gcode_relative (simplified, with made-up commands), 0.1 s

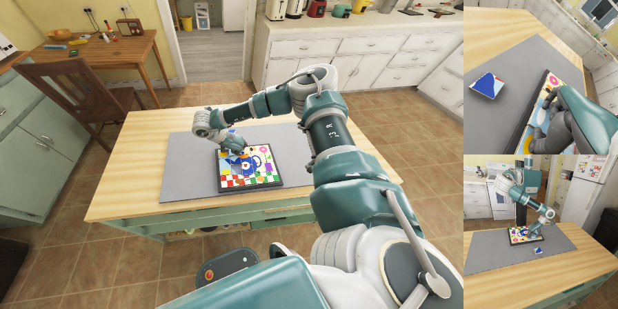R 509 -171 30, 3 0 -100, -20 -98 0, 23, tips 17 20 107, 17 72 108, 6 45 63, -10 42 56, -22 41 51. Base. Camera 123 -27 578, 55 -19 -81, -33 -94 0

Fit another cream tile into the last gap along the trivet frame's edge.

G91 G1 X0.6 Y0.1 Z-0.3 A0.0 B0.0 C0.0 S7.6
